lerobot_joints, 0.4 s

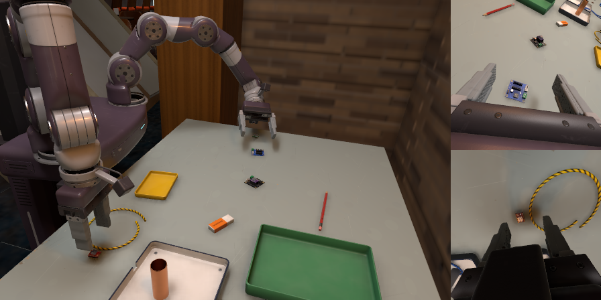R joints 49 2 25 136 0 16 135, 203 -354 56, -1 0 -100, 7 100 0, 56. L joints 22 37 43 63 -116 -76 -136, 512 163 71, 15 -88 -45, -97 -21 10, 94. Torso joints 623. Base. Camera 498 -794 484, -9 89 -45, 99 12 4
{"right_j1.pos": 49.3, "right_j2.pos": 2.3, "right_j3.pos": 25.1, "right_j4.pos": 136.4, "right_j5.pos": -0.4, "right_j6.pos": 16.5, "right_j7.pos": 135.2, "right_grip.pos": 60, "left_j1.pos": 22.2, "left_j2.pos": 37.3, "left_j3.pos": 42.5, "left_j4.pos": 62.6, "left_j5.pos": -116.3, "left_j6.pos": -76.2, "left_j7.pos": -136.0, "left_grip.pos": 100, "t1.pos": 623.4, "forward.pos": 0.0, "left.pos": 0.0, "turn_left.pos": 0.0}

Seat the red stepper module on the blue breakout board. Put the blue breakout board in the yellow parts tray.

{"right_j1.pos": 49.3, "right_j2.pos": 2.3, "right_j3.pos": 25.1, "right_j4.pos": 136.4, "right_j5.pos": -0.5, "right_j6.pos": 16.5, "right_j7.pos": 135.3, "right_grip.pos": 60, "left_j1.pos": 21.3, "left_j2.pos": 39.7, "left_j3.pos": 40.9, "left_j4.pos": 58.9, "left_j5.pos": -121.1, "left_j6.pos": -77.2, "left_j7.pos": -140.2, "left_grip.pos": 100, "t1.pos": 623.4, "forward.pos": 0.0, "left.pos": 0.0, "turn_left.pos": 0.0}
